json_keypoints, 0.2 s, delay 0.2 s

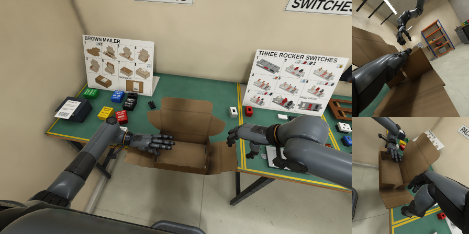R 425 -166 991, -3 1 -100, 61 80 -1, 53, tips 17 11 123, 27 80 125, 6 80 125, -16 80 121. L 433 152 823, -4 -63 -78, -13 77 -62, 27, tips 61 -102 74, 33 -143 97, 6 -148 108, -22 -142 99. Base. Head 10 52. Camera 123 13 1514, 61 11 -79, 17 -98 0
{"right": {"points": [429.2, -166.4, 1111.4, 403.4, -194.6, 992.0, 447.5, -136.6, 991.0], "thumb": [16.8, 10.6, 123.5], "index": [26.6, 79.8, 124.5], "middle": [5.6, 80.1, 124.6], "ring": [-15.6, 80.2, 121.1]}, "left": {"points": [437.8, 228.0, 916.5, 430.0, 170.6, 808.8, 435.9, 134.3, 837.9], "thumb": [60.8, -101.9, 74.0], "index": [33.3, -143.0, 96.6], "middle": [5.6, -147.6, 107.9], "ring": [-21.7, -142.3, 98.6]}, "base": [0.0, 0.0, 0.000], "head": [0.175, 0.907]}

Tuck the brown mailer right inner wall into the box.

{"right": {"points": [426.4, -216.0, 1103.5, 415.4, -233.4, 981.1, 439.3, -175.3, 986.9], "thumb": [16.9, 19.1, 123.5], "index": [26.4, 73.9, 124.5], "middle": [5.6, 77.1, 124.6], "ring": [-15.7, 78.1, 121.1]}, "left": {"points": [436.9, 227.8, 913.5, 429.2, 170.5, 805.8, 435.1, 134.3, 834.7], "thumb": [59.5, -103.0, 74.0], "index": [33.2, -143.2, 96.6], "middle": [5.6, -152.6, 101.8], "ring": [-21.7, -143.5, 98.0]}}
